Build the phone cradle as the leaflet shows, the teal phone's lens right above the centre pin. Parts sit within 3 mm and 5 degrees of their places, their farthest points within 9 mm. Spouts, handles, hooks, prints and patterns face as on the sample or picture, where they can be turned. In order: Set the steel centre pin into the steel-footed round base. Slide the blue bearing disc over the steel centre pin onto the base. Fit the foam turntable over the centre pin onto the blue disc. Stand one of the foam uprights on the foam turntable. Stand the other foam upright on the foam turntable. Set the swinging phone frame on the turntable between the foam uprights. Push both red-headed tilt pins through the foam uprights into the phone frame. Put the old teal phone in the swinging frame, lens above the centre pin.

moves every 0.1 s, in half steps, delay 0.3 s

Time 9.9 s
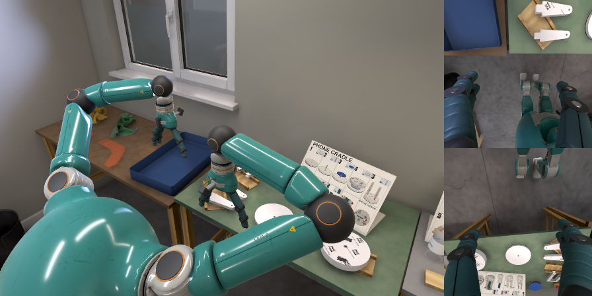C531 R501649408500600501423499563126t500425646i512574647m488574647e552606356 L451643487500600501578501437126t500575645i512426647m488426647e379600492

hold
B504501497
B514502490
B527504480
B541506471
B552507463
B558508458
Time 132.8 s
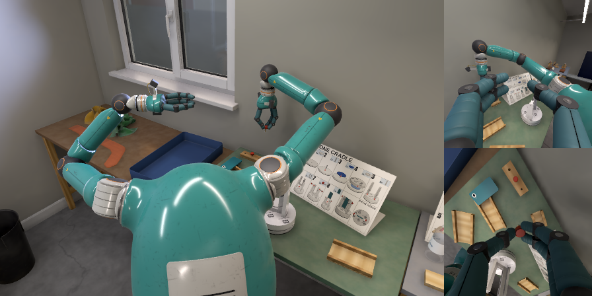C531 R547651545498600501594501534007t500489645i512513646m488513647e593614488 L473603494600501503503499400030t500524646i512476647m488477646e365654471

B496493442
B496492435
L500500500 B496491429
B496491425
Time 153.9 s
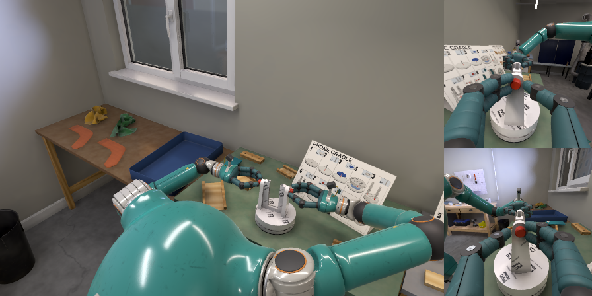C531 R563671455411499546546499589023t500480645i512520647m488521647e615632366 L531673472589501454454500411015t500516644i512484645m488483645e414696470

Lt500503501i500498501
Rt500504500i500495500m500496500 Lt500498501i500503501m500502501
R504500499m500495500 L497500503t500497501m500504501
R506500498498502501500t500504500i500495500m500495500 L493500504t500496500i500505500
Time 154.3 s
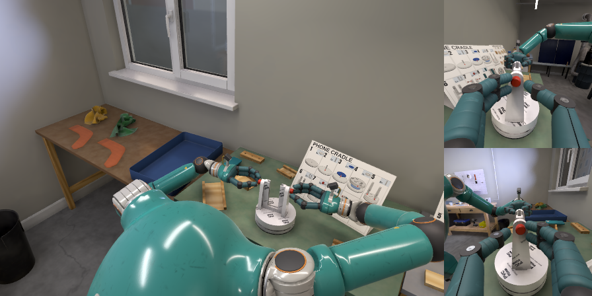C531 R564671455411499546546499589023t500480645i512520647m488520647e615632365 L530674472589501454454500411020t500519644i512482646m488482646e413696470

R507500496t500504500i500494500m500495500 L493502504t500495500i500506500m500505500
R505500496500502500500t500504500i500495500m500494500 L494502502t500495500i500506500m500506500
Rt500504500i500494500m500494500 L497500503t500495500i500505500m500506500
Rt500504501i500494500m500494500 Lt500495500i500506500m500506500
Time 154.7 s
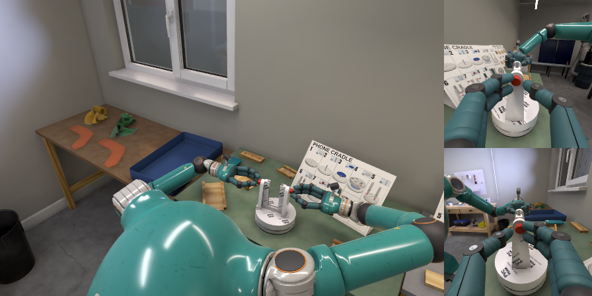C531 R565671454412499547547500588014t500484645i512515647m488515647e615631365 L529674473589501454454500411013t500516645i512486647m488485647e413696470

R497500503t500504501i500494500m500494500 L504500499500502500500t500495500i500506500m500506500
R491500505t500505500i500495500m500495500 L509500495t500495500m500505499
R488500505i500499499m500498499 L509500495t500497499i500503499
R485500505t500509496i500494498m500493497 L509500492500500500500t500488494i500510496m500510496
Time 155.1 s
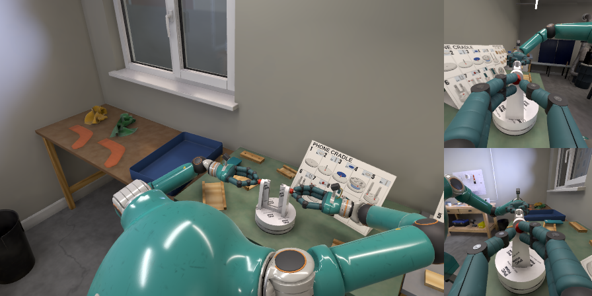C531 R566671454412499547547499588003t500488646i512508647m488509647e615631364 L529674473589501454454500411001t500510645i512492647m488492647e412696470

R483500504t500520489i500486493m500484492 L511500488t500484491i500512494m500513494
R481498506t500530480i500477487m500476486 L512500487t500488494i500508497m500509496
R480498507t500530479i500479487m500476486 L514498488t500494497i500502499m500504498
R481498509t500526482i500480488 L513500491t500497500i500500501m500501500
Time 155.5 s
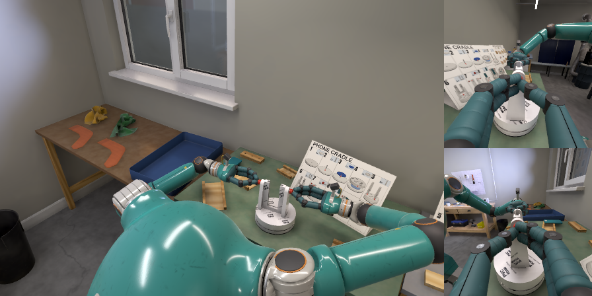C531 R565671455412499548548499588000t500493645i512502645m488505646e615632364 L530674473589501454454500411000t500507645i512499645m488496646e413696470

R482498510t500520486i500483490m500482490 L515500490t500496499i500501500
R479498510 L516500488m500502500
R478498511 L518502487t500494498i500502500
R475498511 L518502487t500493497i500503500m500503499
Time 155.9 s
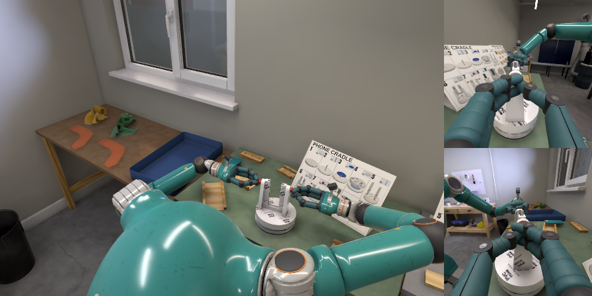C531 R564671455412499548548499588000t500502640i512497642m488498643e615632364 L530674472589501454454500411000t500505644i512500644m488499644e414696470

R475498511 Lm500504499
Rt500515490m500486491 L518502490t500492496i500504499m500504498
Rt500510494i500489493m500489493
Rt500508496i500490496m500490496 Lt500490496i500504499m500505498
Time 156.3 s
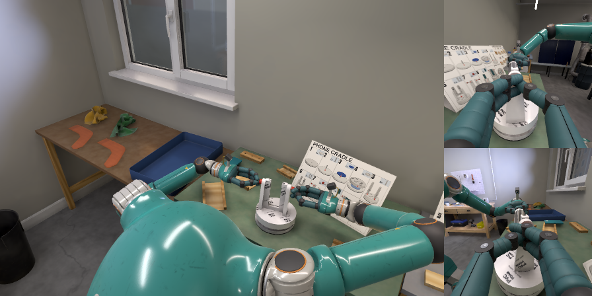C531 R563671455412499548548499588000t500508636i512494641m488494641e615632365 L531673472589501454454500411000t500505644i512500644m488499644e414696470

Rt500506498i500492498m500492498 Lt500489495i500505498m500506497
R497498505t500502501i500495499m500495498 L506506498t500491496i500502499m500504498
R504498502t500492504i500508502m500507502 L501506502t500501499i500493501m500495500
R509500498t500478506i500520504m500520504 L497504505t500512501i500483503m500485502
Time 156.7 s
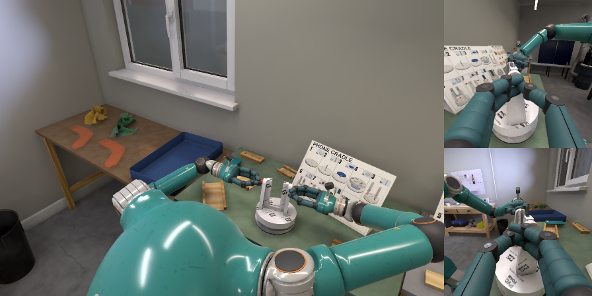C531 R561671455412499548548499588000t500507637i512493642m488495642e615632365 L532673471589500454454500411000t500505644i512501643m488499645e415696470

R515500495t500473506i500526504m500524504 L491502508t500516502i500480503m500482502
R519500494i500529505m500525505 L487500509t500514502i500483503
R518500493t500473508i500526507m500525507 L485502507i500490501
R516500491t500472509i500525508m500525508 L484502509i500496500m500497500
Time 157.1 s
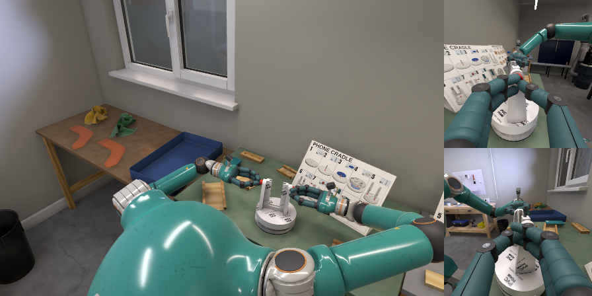C531 R563671455412499547547499588000t500504637i512497642m488497642e615632365 L531674472588501453453500412002t500511644i512492645m488491646e415696470

R519500489t500473508m500526508 L481500511i500499500
R525500486 L475500514
R529500485t500493501i500506501m500508501 L471500515
R524502488t500498501m500502500 L476500512
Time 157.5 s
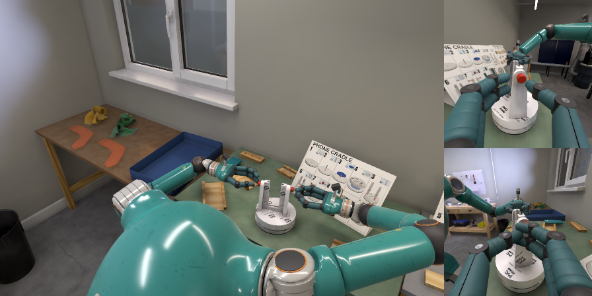C531 R567671453412499547547499588004t500489642i512512646m488509645e615632364 L528674474589501454454500411025t500521646i512479647m488480647e412696469

Rt500500501i500500499
Ri500499499m500499499
R500500500t500501500
Rt500501500
